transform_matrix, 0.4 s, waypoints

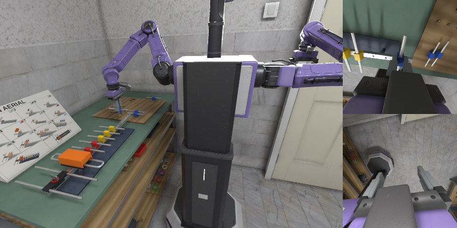R 322 -442 1066, 0 0 -100, 0 -100 0, 94. L 16 532 922, 1 0 -100, 100 0 1, 17. Base. Camera -732 -41 1315, 85 28 -45, 28 -96 -5
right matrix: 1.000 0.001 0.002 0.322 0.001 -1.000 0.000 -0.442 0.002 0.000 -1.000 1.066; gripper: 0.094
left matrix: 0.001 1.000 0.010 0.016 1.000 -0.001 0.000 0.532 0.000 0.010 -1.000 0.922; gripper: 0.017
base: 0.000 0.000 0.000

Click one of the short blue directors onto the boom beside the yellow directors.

right matrix: 1.000 0.001 0.002 0.322 0.001 -1.000 -0.001 -0.442 0.002 0.001 -1.000 1.066
left matrix: -0.015 1.000 -0.007 -0.074 1.000 0.015 -0.003 0.498 -0.003 -0.007 -1.000 0.895; gripper: 0.000
base: 0.001 0.000 0.000
